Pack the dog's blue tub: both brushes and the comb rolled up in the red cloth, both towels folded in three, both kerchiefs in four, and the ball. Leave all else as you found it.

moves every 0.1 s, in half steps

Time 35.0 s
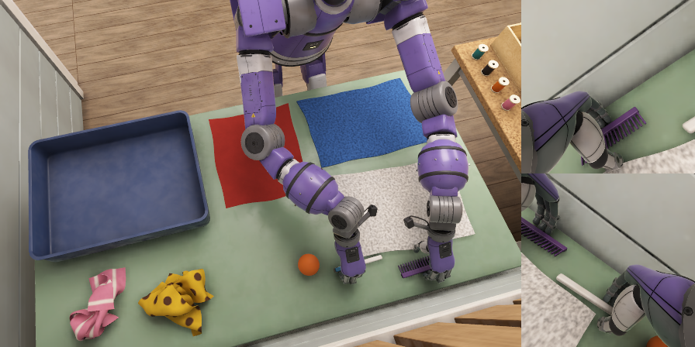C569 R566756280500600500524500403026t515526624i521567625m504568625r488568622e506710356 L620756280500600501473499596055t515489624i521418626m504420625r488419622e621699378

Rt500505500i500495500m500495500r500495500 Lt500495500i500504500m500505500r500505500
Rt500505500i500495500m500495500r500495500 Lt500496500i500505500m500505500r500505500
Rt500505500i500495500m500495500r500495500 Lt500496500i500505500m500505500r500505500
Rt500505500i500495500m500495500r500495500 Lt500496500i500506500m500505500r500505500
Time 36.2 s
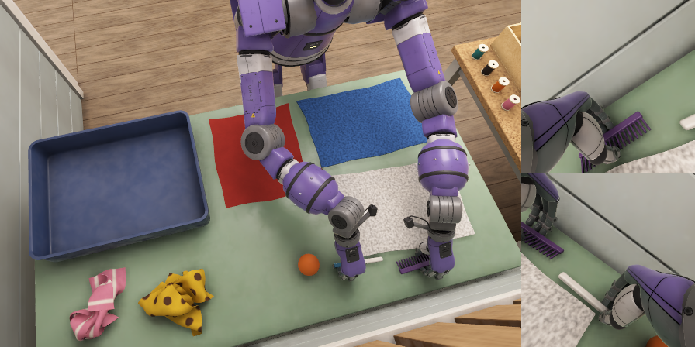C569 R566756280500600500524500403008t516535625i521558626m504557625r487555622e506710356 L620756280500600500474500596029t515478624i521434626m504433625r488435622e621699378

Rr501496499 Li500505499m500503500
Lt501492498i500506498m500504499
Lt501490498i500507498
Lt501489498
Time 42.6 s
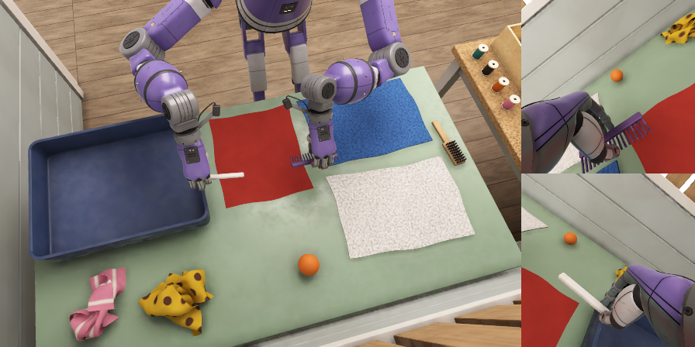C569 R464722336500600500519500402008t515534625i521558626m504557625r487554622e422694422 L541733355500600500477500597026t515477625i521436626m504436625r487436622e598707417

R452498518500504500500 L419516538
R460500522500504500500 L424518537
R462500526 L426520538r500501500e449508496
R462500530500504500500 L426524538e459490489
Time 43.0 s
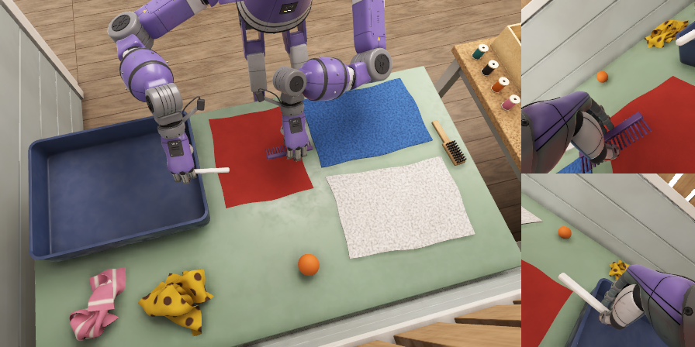C569 R455722341500600500516500401008t515534625i521558626m504557625r487554622e415688430 L524737363500600500477500597026t515477625i521436626m504436625r487436622e586709416

R464500532e467424544 L428526537e463472481
R468500531500504500500 L431528537e462466480
R475498527 L437534535e461472485
R483498521502502499500 L442540532e458488495
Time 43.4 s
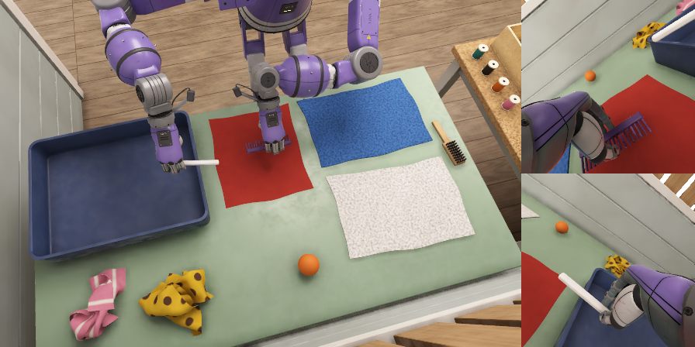C569 R448722348500600500513500401008t515534625i521558626m504557625r487554622e409668438 L509744371500600499477501597026t515477625i521436626m504436625r487436622e577703413

R489500512 L459540521
L475534512
L488528508
Rt499518493 L495524503
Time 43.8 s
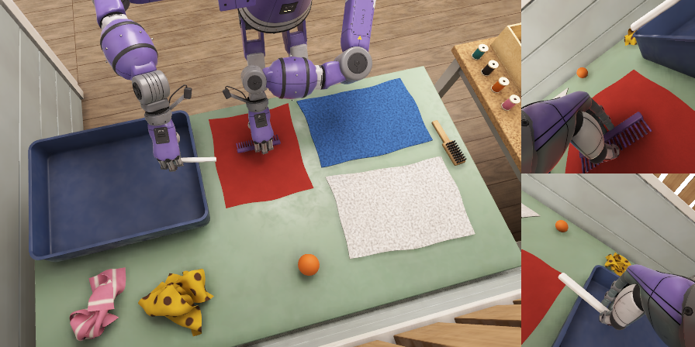C569 R446722349500600500513500401008t515534625i521558626m504557625r487554622e409661439 L502752375500600500477500597026t515477625i521436626m504436625r487436622e571705414

L500520500
L500518500
hold
hold
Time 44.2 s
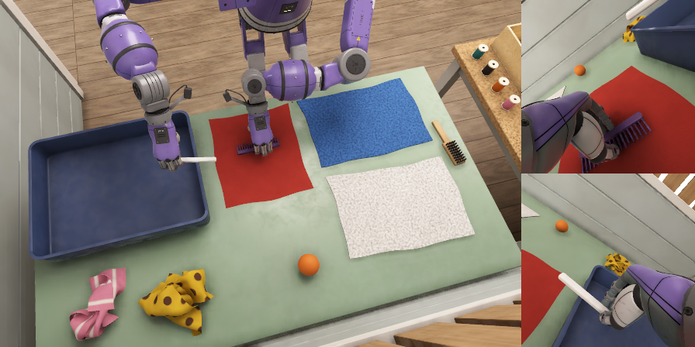C569 R446722349500600500513500401008t515534625i521557626m504557625r487554622e409661439 L502755375500600500477500597026t515477625i521436626m504436625r487436622e571707415

hold
hold
Lt502485497i499507498m500504499
Lt501495499i500502499m500501499r500501500
Lt500501500i500499500m500499500r500499500
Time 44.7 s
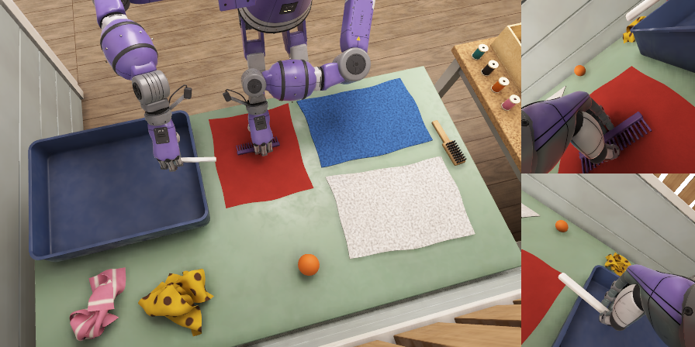C569 R446722349500600500513500401008t515534625i521557626m504557625r487554622e409661439 L502755375500600500477500597027t515477625i521436625m504435625r487436622e571707415

Lt500501500i500499500m500498500r500498500
Lt500502500i500498500m500498500r500497500
Lt500503500i500497500m500497500r500497500
Lt500505500i500491500m500493500r500491500
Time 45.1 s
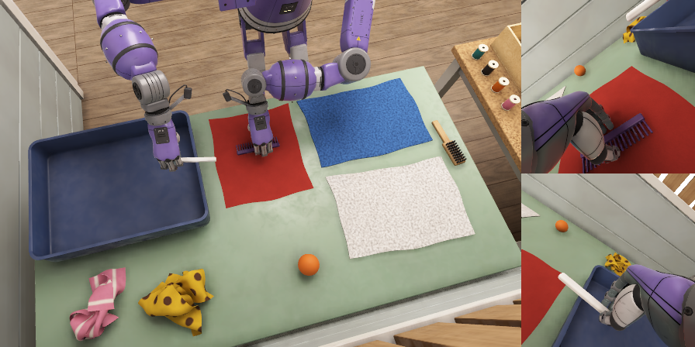C569 R446722349500600500513500401008t515534625i521557626m504557625r487554622e409661439 L502755375500600500477500597032t515480625i521433626m504432625r487432622e571707415

Lt500509500i500487500m500488501r500488500
Lt500513500i500484500m500485501r500484499
Lt500508500m500489500
hold
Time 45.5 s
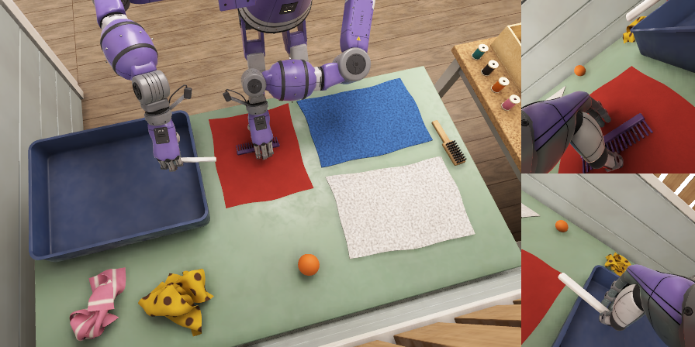C569 R446722349500600500513500401008t515534625i521557626m504557625r487554622e409661439 L502755375500600500477500597060t515491625i521416626m504417626r487416621e571707415

hold
hold
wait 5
L500490500
L500478500
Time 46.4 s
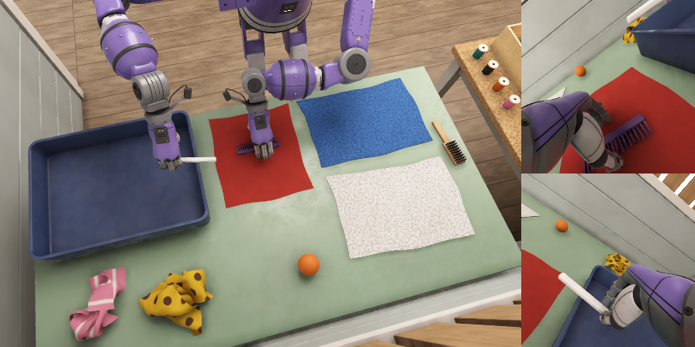C569 R446722349500600500513500401008t515534625i521557626m504557625r487554622e409661439 L502754375500600500477500597061t515491625i521415626m504416625r487415621e571707415

L504464499
L512452499e512474485
L516442499e520454477
L519440499e521442474
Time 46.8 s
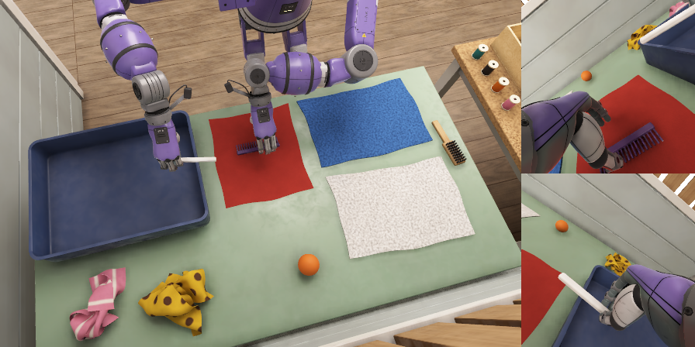C569 R446722349500600500513500401008t515534625i521557626m504557625r487554622e409661439 L504744375500600499477501597061t515491625i521415626m504416625r487415621e573701411

L513464501e515460483
R500500500 L504490499
hold
L500500500
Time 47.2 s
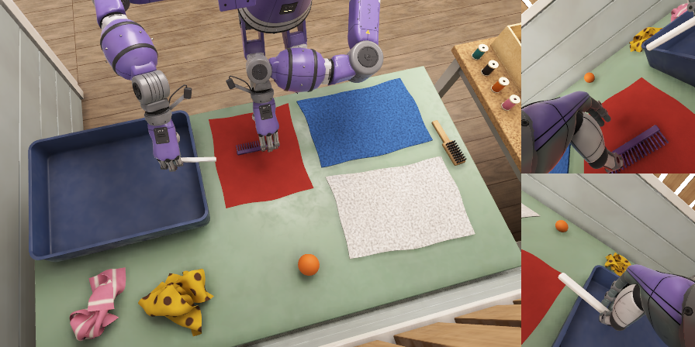C569 R446722349500600500513500401008t515534625i521557626m504557625r487554622e409661439 L506739375500600500477500597061t515491625i521415626m504416625r487415621e575696409

L506496501t500502500i500498500m500498500r500498500
L542482501500494500500e538472491
L580466501500488500500e570448486
L599458500500484500500e584442492
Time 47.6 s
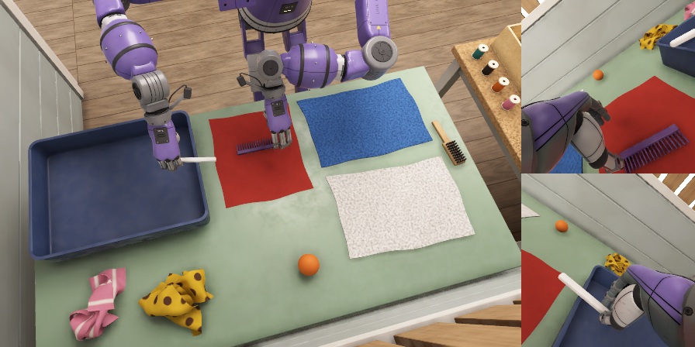C569 R446722349500600500513500401008t515534625i521557626m504557625r487554622e409661439 L517735375500600499471501596064t515493625i521414626m504414625r487413621e583690408

L604458500502480499500e583436497
L604464500502478499500e583436504
L605472502502478499500e581442513
R501500502 L607482500502476499500e578446519
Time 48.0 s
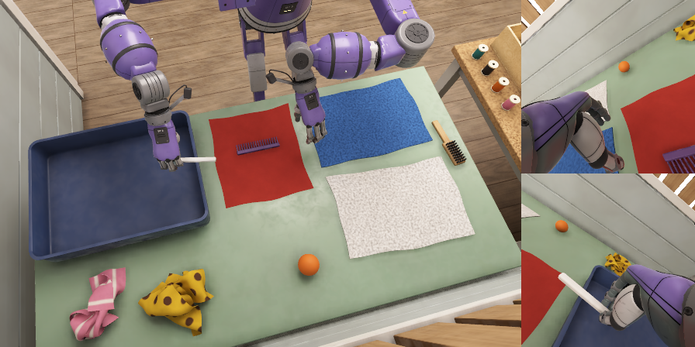C569 R446722349501600500513500401008t515534625i521557626m504557625r487554622e409661439 L540727375500600499456500590064t515493625i521414626m504414625r487413621e601677409

R505500504 L608492499500472500500e577466528
R511502509 L610498498500468500500e576484533
R518506517 L607500498502468499500e567482535
R525508522 L603500498502466499500e556472532
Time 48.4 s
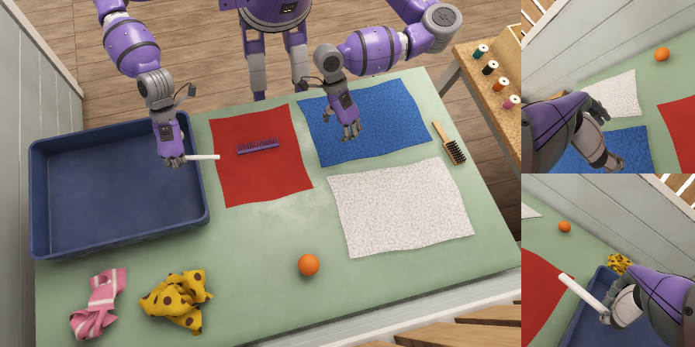C569 R449723352500600500513500401008t515534625i521557626m504557625r487554622e409659440 L563727374500600500436500577064t515493625i521414626m504414625r487413621e618672415

R531508525 L601498499500464500500e552478535
R535512527 L598500499502464499500e548494535
R536512529 L595500498502466499500e543500536
R537512530 L594500497500466500500e542500537
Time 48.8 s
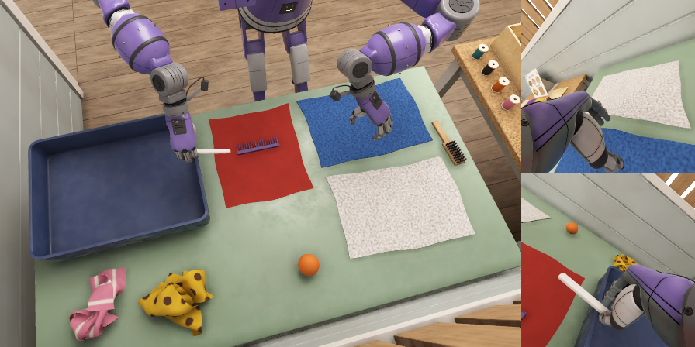C569 R457725358500600500512500401008t515534625i521557626m504557625r487554622e409658440 L585727374499600500418499558064t515493625i521414626m504414625r487413621e629669423

R538514532 L597500497499464498500e539500536
R540516531 L598500499499466498500e537500537
R540516531 L600500498500466500500e536500539
R540516531 L603502498502464499500e532500536
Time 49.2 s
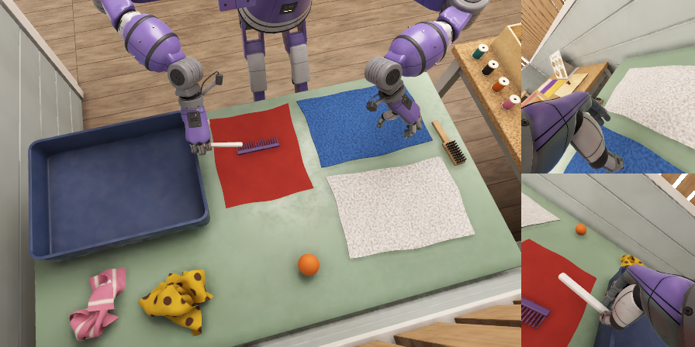C569 R466729365500600500512500401008t515534625i521557626m504557625r487554622e409661440 L607727373499600500406499534064t515493625i521414626m504414625r487413621e637669432

R542518530 L604504497502464499500e523502530
R541518528 L600510498499466498500e522504529
R541520528 L599512496499466498500e517504525
R542522530 L600514498500466500500e512508518
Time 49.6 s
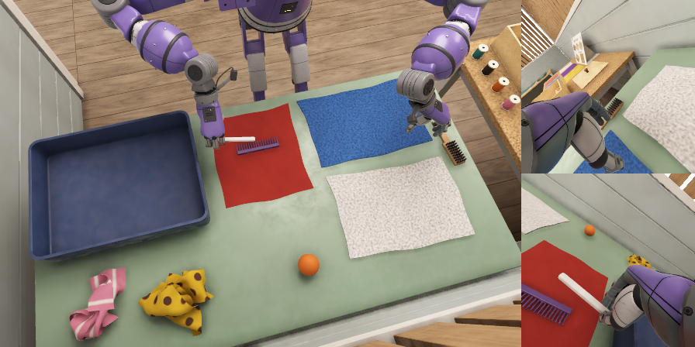C569 R475732371500600500512500401008t515534625i521557626m504557625r487554622e409671438 L629729373500600500400500508064t515493625i521414626m504414625r487413621e642670438

R542520527 L599514496499466498500e509506513
R546526532 L598524499502466499500e504512507
R548528532 L598524499499466498500e501510502
R548536532 L594530499499468498500
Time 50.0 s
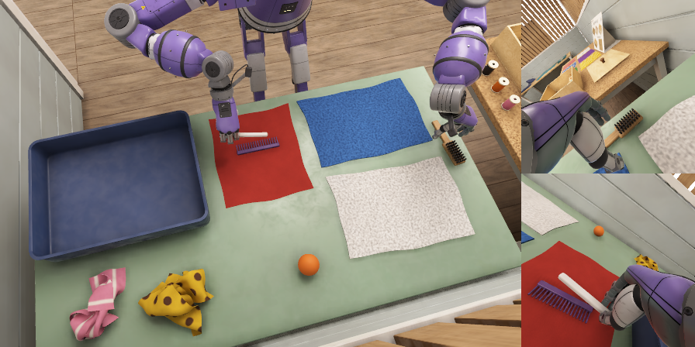C569 R485739378500600500512500401008t515534624i521557626m504557625r487554622e413688436 L651734372500600500402500482064t515493625i521414626m504414625r487413621e643672440

R547544531 L584536499499472498500
R540546526t500518494m499497499r501495498 L559544501499482498500
R529544521 L537544501499490498500
R514526510 L514526500
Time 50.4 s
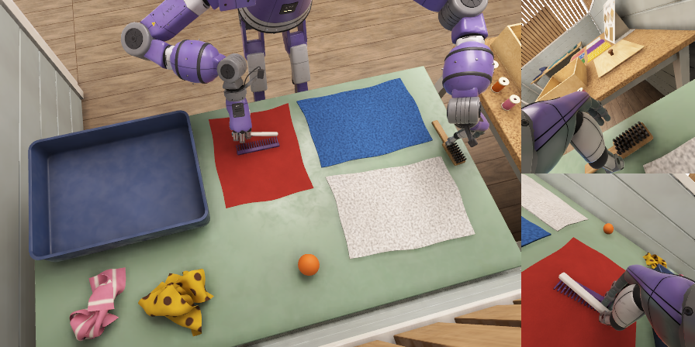C569 R493748383500600500513500401008t515534625i521557626m503556625r487554622e418703436 L662743373500600500405500470064t515493625i521414626m504414625r487413621e642676438

R504510502
L500500500
L500500500
hold
hold
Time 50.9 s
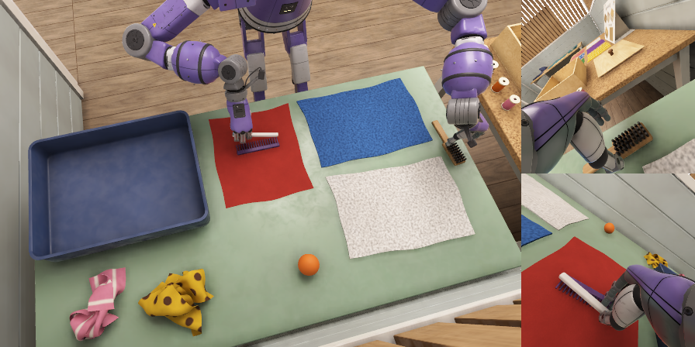C569 R493748383500600500512500401008t515534625i521557626m503556625r487554622e419704436 L662743372500600500405500470064t515493625i521414626m504414625r487413621e642677438

hold
R499504498500488500500 L499512498
R501510497500476500500 L499526498
R501514494500472500500 L499534498
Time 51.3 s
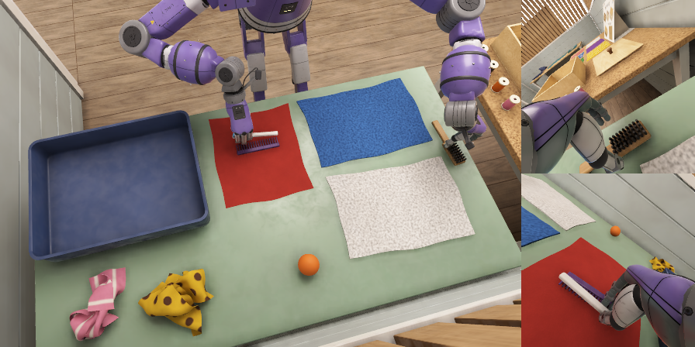C569 R493750382500600500524500403008t515534625i521557626m503556625r487554622e417702436 L662747372500600500405500470064t515493625i521414626m504414625r487413621e641678438

R502516496500474500500 L499534498
R501512497500484500500t498518494m501498499 L500526500
R499510498 L500520500
R500508500 L500516500
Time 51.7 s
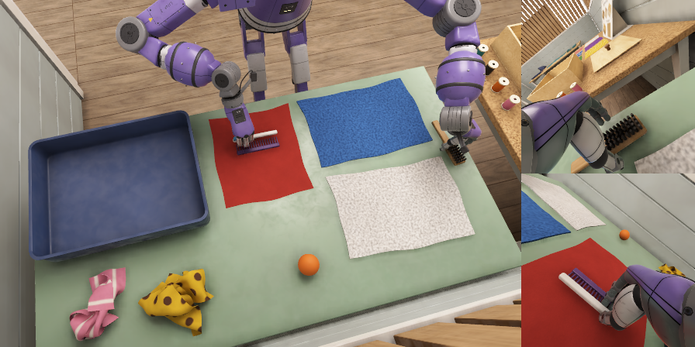C569 R493752382500600500533500406008t515534625i521557626m504556625r487554622e416699437 L662752372500600500405500470064t515493625i521414626m504414625r487413621e640681437

R501508502 L500516500
R500508500 L500516500
R500508500 L500514500e496500493
L500510500
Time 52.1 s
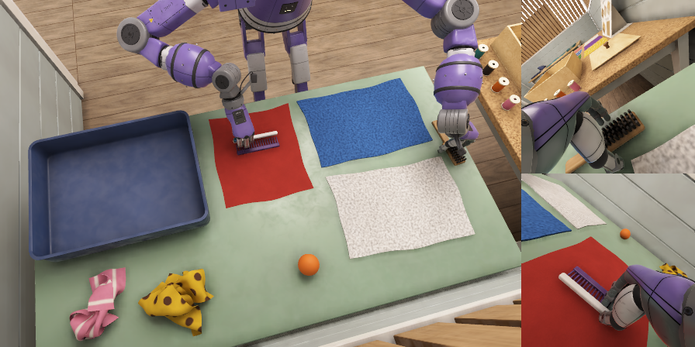C569 R493754382500600500533500406008t515534625i521557626m504556625r487554622e416700437 L662756372500600500405500470064t515493625i521414626m504414625r487413621e639682436

hold
hold
R500500500
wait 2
Rt499509498i500494498m500499500r501498499 Lt500496500i500504500m500505500r500505500
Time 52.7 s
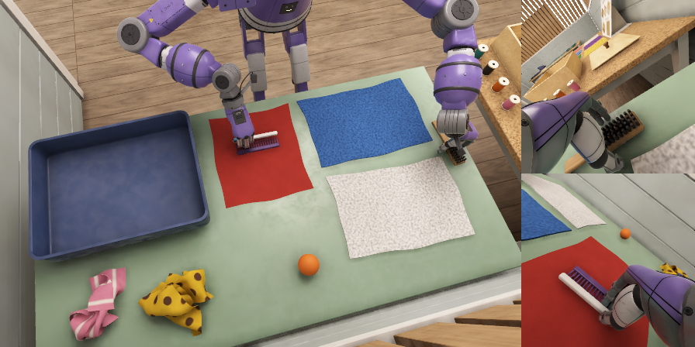C569 R493754382500600500533500406008t515534625i521557626m504556625r487554622e416700438 L662756372500600500405500470064t515493625i521414626m504414625r487413621e639682436

Rt500501500i500499500m500499500r500499500
Rt500499500i500501500m500501500r500501500 Li500504500m500505500r500505500
Rt500499500i500502500m500502500r500502500 Lt500497500i500505500m500505500r500505500
Rt500499500i500502500m500503500r500503500 Lt500497500i500505500m500505500r500505500
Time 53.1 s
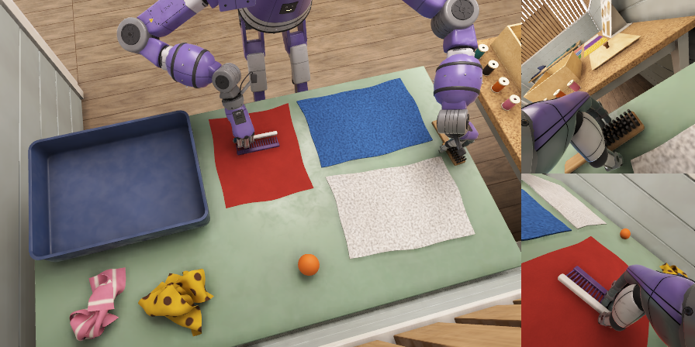C569 R493754382500600500533500406012t515531625i521559626m504558626r488555622e416700438 L662756372500600500405500470053t515488625i521420626m504421625r487420621e639682436

Rt500498500i500503500m500503500r500503500 Lt500496500i500505500m500505500r500505500
Rt500493499i500508499m500509499r500512500 Lt500496500i500505500m500505500r500505500
Ri500509499m500510500r500513500 Lt500496500i500506500m500505500r500505500
Rm500507500 Lt500496500i500506500m500505500r500505500
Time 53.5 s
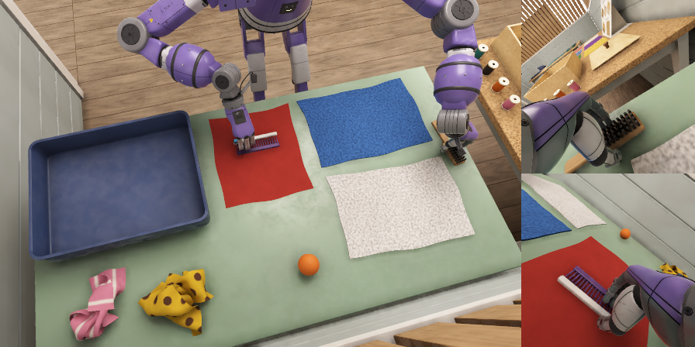C569 R493754382500600500533500406027t515525624i521568625m504568625r487568622e416700438 L662756372500600500405500470042t515484625i521427626m504427625r487427621e639682436

Ri500503500 Lt500495500i500506500m500505500r500505500
Lt500495500i500506500m500505500r500504500
Lt500498500i500502500m500501500r500506500
Lt501488498i500506498m500502499
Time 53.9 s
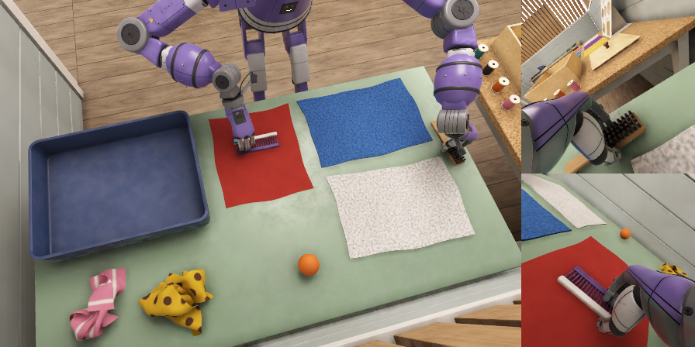C569 R493754382500600500533500406029t515525624i521569625m504569625r487570622e416700438 L662756372500600500405500470037t515482625i521430626m504430626r487433621e639682436

Lt502478495i499511497m500505498
Lt502472492i499514496m500507497r501503499
Lt502474493r501504499
Lt501473492i500517495m501509497
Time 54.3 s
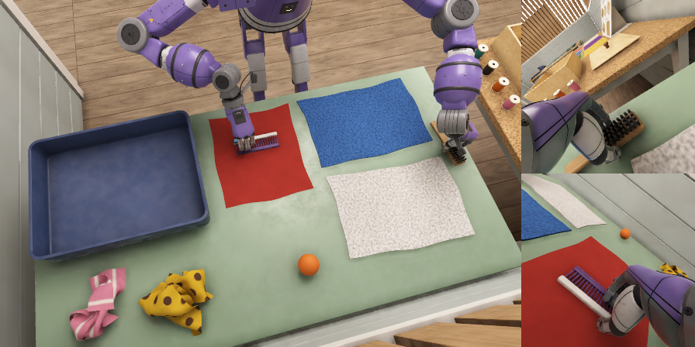C569 R493754382500600500533500406029t515525624i521569625m504569625r487570622e416700438 L662756372500600500405500470034t516480624i521430625m503430625r487433621e639682436

hold
hold
hold
hold
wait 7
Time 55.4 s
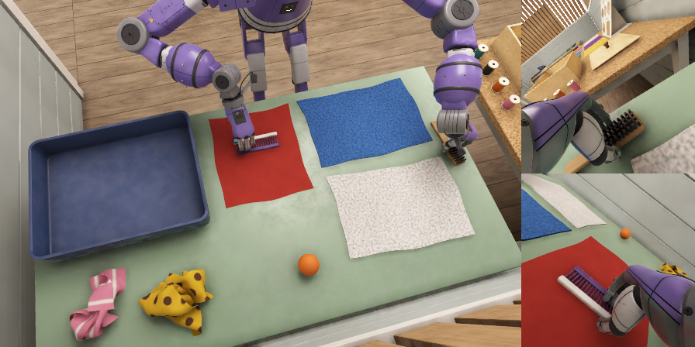C569 R493754382500600500533500406029t515525624i521569625m504569625r487570622e416700438 L662756372500600500405500470034t516480624i521431625m504431625r487434621e639682436

R500488500 L500486500
R499474498 L500472500
R495460496 L497458499
R488450493 L493450500
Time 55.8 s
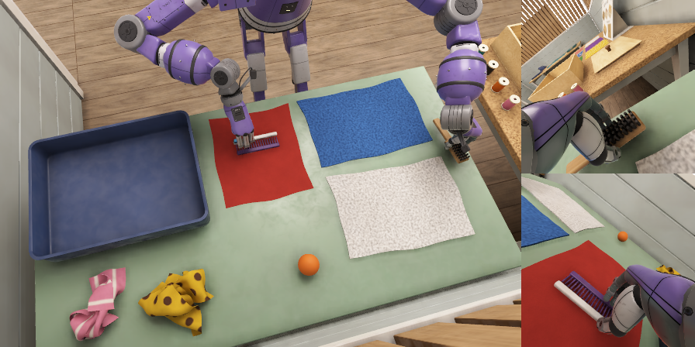C569 R492747381500600500533500406029t515524624i521569625m504569625r487570622e416697437 L662749372500600500405500470034t516480624i522431625m504431625r487434621e640680437

R478442486500504500500 L487444502500502500500
R468440478500506500500 L478442503500506500500
R455440470500506500500 L462446501500510500500
R446444467500506500500 L449452503501514502500e508474509
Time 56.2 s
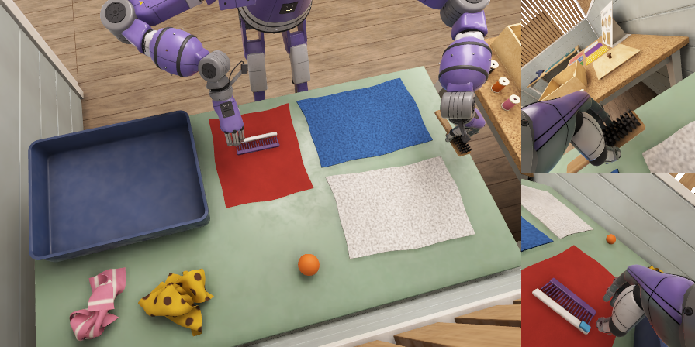C569 R486736377500600500530500405029t515524624i521569625m504569625r487570622e411684436 L657738372500600499403500474034t516480624i522431625m504430625r487435621e643675439

R442454464500506500500 L429460502501522502500e505476504
R442462464500506500500 L412468502500530500500e502482499
R446470467 L406476501500532500500
R447474468500504500500 L403480500501534502500t500473493
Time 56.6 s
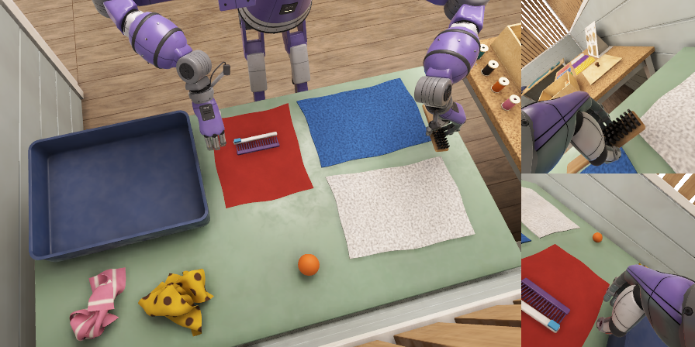C569 R472727369500600500526500403029t515524624i521569625m504569625r487570622e409663439 L636730373500600499400500497034t516480624i522431625m504430625r487435621e644671440

R453482474500504500500 L408484499503534501500
R454484475500504500500 L406488501501534502500e488490482
R457484476 L402490501501536502500
R459488479499502498500 L403490500500534500500
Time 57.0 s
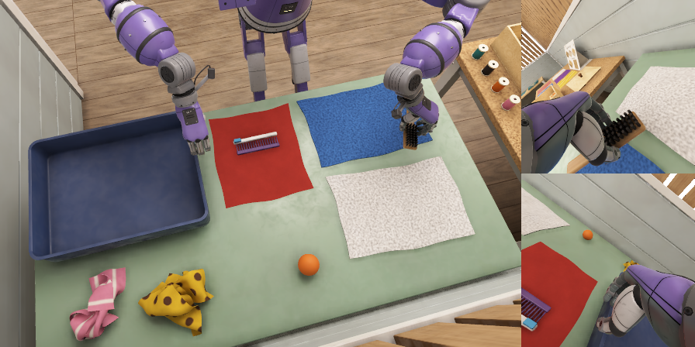C569 R462723363500600500524500403029t515524624i521569625m504569625r487570622e410653442 L615728373500600500403500524034t515480624i522431625m504430625r487435621e641669436

R462492480 L403494500500532500500
R465490480498502501500 L399498501501534502500e472496466
R467492484 L402500501501534502500e464496461
R467494484 L400502502500532500500e465500463
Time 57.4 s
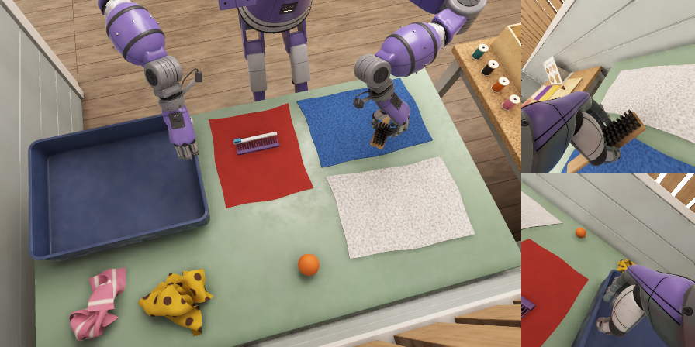C569 R454721359500600500522500403029t515524624i521569625m504569625r487570622e410649443 L594727374500600500412500548034t515480624i522431625m504430625r487435621e634669429

R467494484 L399504503500534500500e459502460
R468496485 L400504505501534502500e457502461
R471496486 L400504505501534502500e455504463
R474496486 L401504504500534500500e451504463
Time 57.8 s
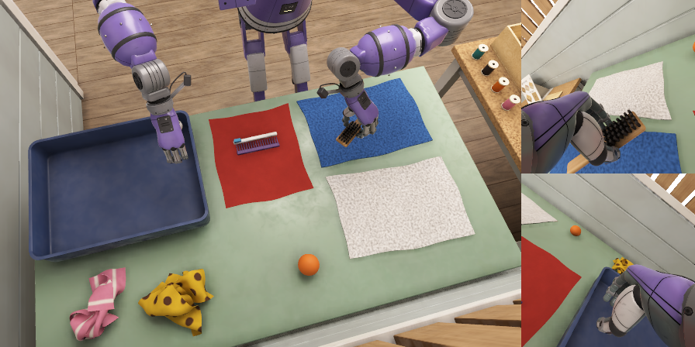C569 R448720356500600500523500403029t515524624i521569625m504569625r487570622e411648443 L572728375500600500427500569034t515480624i522431625m504430625r487434621e624670420

R475496488 L400506502500534500500e447502464
R479498490 L401508504500532500500e439502464
R483496492 L400508505501530502500t502473493i499516496e436504466
R487498495 L403508503499528503500e438510472
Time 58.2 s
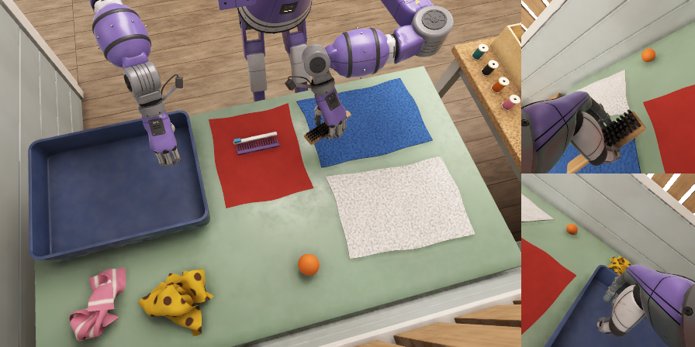C569 R444719354500600500523500403029t515524624i521569625m504569625r487570622e411649443 L549730376500600500446500584034t515480624i522431625m504430625r487435621e611670412

R492498496 L403508503498526501500e432510474
R496500498 L407510502500524500500e431508477
L410514503500522500500e433508480
L410518503498520501500e431510484
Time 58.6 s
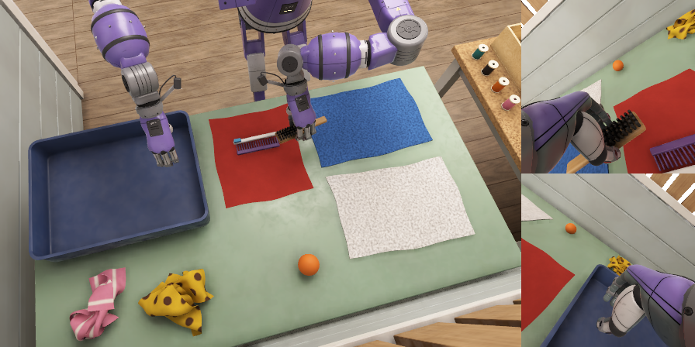C569 R443720354500600500522500403029t515524624i521569625m504569625r487570622e410649443 L529733376501600500461500592034t515480624i522431626m504430625r487435621e595672407

L415520502498518501500e434516489
L415522502501518502500e435544496
L416528501501516502500e437572504
L416530501498516501500e437576511
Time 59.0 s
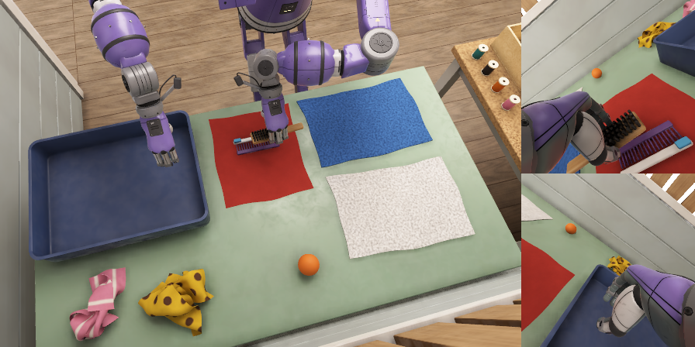C569 R443719354500600500522500403029t515524624i521569625m504569625r487570622e410649443 L510738377500600501473500596034t515480624i522431626m504430625r487435621e581681406

L417532503498514501500e434568516
L426530502498512501500t503473492e436550516
L454520500e462528511
L484506498
